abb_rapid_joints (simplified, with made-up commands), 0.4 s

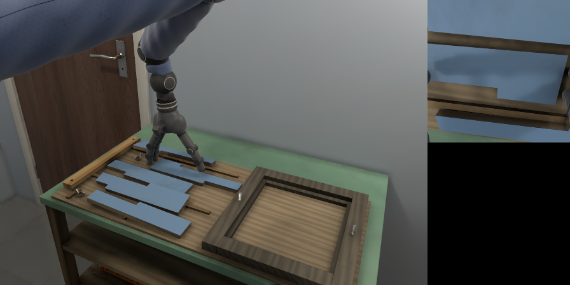R joints 108 16 -126 102 -62 8 63, 749 -60 49, 3 -11 -99, -33 94 -11, 152, tips 0 -92 177, 15 91 178, -15 91 178. Torso joints 635. Base. Camera 133 -842 648, 63 62 -47, 71 -70 1
MoveAbsJ [108.2,16.1,-126.2,102.1,-62.4,8.0,63.5], v10, fine, tool0;
g_MoveTo 152.3;
Set_thumb [0.0,-91.8,176.7];
Set_index [15.2,90.9,177.9];
Set_middle [-15.2,90.9,177.9];
Set_torso [635.0];
Set_base [0.0,0.0,0.0];

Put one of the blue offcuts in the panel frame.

MoveAbsJ [110.3,16.4,-125.7,102.8,-63.1,9.8,63.7], v80, fine, tool0;
Set_index [15.2,90.1,178.2];
Set_middle [-15.2,90.1,178.2];
Set_torso [636.4];
Set_base [0.1,-0.1,0.0];
